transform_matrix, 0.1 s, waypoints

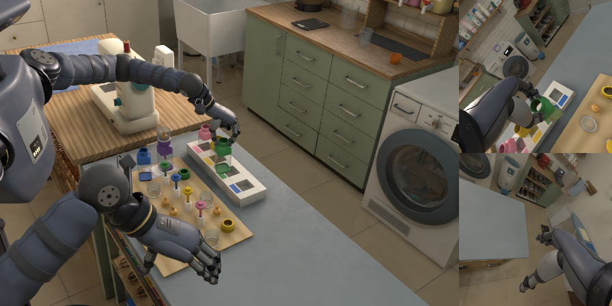R 474 -385 378, 0 0 -100, 100 0 0, 96, tips 15 -12 123, 21 106 124, 4 106 125, -13 107 122, -28 104 102. L 593 268 215, 0 0 -100, -100 -9 0, 27, tips 15 -23 125, 24 -64 126, 6 -65 125, -11 -42 56, -22 -42 51. Base. Camera 507 -902 987, 7 82 -57, 100 -6 4
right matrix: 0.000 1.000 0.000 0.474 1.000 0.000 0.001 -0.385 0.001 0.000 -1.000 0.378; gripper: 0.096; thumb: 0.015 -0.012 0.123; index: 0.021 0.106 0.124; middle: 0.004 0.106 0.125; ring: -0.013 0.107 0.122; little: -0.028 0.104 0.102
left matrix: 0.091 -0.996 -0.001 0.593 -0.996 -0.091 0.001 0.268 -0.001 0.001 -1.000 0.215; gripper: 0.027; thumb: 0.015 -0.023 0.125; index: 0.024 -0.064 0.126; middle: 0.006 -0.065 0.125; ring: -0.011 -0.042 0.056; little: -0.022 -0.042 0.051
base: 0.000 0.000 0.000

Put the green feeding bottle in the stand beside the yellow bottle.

right matrix: 0.000 1.000 0.000 0.474 1.000 0.000 0.000 -0.384 0.000 0.000 -1.000 0.379
left matrix: 0.073 -0.997 -0.001 0.605 -0.997 -0.073 0.006 0.297 -0.006 0.000 -1.000 0.210; gripper: 0.012; thumb: 0.017 -0.039 0.121; index: 0.022 -0.056 0.124; middle: 0.005 -0.058 0.123; ring: -0.011 -0.043 0.056
